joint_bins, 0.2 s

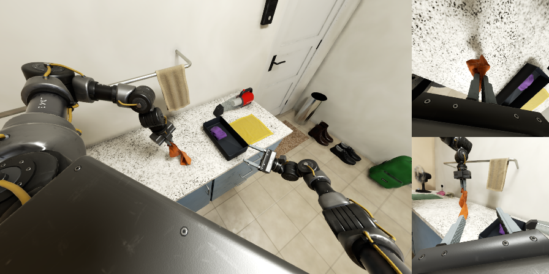R joints 41 14 -48 43 -63 49 157, 539 -10 439, 0 100 9, 93 -3 38, 70. L joints 88 64 -111 124 -63 -20 44, 419 378 459, 18 -5 -98, 96 -20 18, 7. Torso joints 938. Base. Head 25 52. Camera 118 32 1040, 56 26 -79, 42 -91 0

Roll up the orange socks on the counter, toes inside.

128 128 128 128 128 128 128 161 121 132 126 129 135 120 118 10 128 128 128 128 128 128
